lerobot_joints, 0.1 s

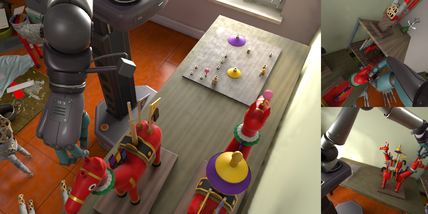R joints 60 40 12 66 -22 41 22, 462 -540 1195, -2 1 -100, 46 -89 -2, 4, tips 15 36 124, 24 52 125, 6 59 125, -10 43 56, -22 42 51. Torso joints 812. Base. Camera 734 -622 1672, -37 45 -81, 77 63 0
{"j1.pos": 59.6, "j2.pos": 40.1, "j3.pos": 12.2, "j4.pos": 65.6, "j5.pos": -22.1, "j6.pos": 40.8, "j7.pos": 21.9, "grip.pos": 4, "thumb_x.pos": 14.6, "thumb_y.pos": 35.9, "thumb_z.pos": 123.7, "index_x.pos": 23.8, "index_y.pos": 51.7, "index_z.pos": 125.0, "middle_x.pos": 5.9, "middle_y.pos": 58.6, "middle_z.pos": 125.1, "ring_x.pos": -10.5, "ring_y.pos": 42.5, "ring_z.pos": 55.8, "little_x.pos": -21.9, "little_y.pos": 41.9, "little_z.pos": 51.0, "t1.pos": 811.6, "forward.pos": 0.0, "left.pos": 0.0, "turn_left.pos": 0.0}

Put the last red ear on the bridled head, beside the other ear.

{"j1.pos": 59.5, "j2.pos": 40.7, "j3.pos": 11.9, "j4.pos": 65.9, "j5.pos": -22.2, "j6.pos": 40.1, "j7.pos": 22.1, "grip.pos": 0, "thumb_x.pos": 14.4, "thumb_y.pos": 44.4, "thumb_z.pos": 120.8, "index_x.pos": 23.6, "index_y.pos": 50.3, "index_z.pos": 124.8, "middle_x.pos": 5.9, "middle_y.pos": 50.6, "middle_z.pos": 121.1, "ring_x.pos": -10.7, "ring_y.pos": 42.8, "ring_z.pos": 55.4, "little_x.pos": -21.2, "little_y.pos": 41.0, "little_z.pos": 51.8, "t1.pos": 811.6, "forward.pos": 0.0, "left.pos": -0.1, "turn_left.pos": 0.0}
